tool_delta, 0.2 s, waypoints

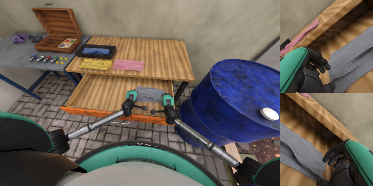R 177 633 358, 6 89 45, 10 -45 89, 36, tips 15 21 124, 21 72 125, 4 73 125, -13 73 122, -28 75 110. L -39 632 386, 5 93 37, -12 37 -92, 28, tips 15 -27 124, 21 -71 125, 4 -71 125, -12 -70 122, -27 -72 109. Base. Head 7 53. Camera 1364, -1 83 56, 100 1 0

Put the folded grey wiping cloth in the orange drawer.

R500500500500500500501t500500500i500500500m500500500r500500500l500500500 L500491507489499500498t500503500i500502500m500502499r500500500l500500500 B501500500
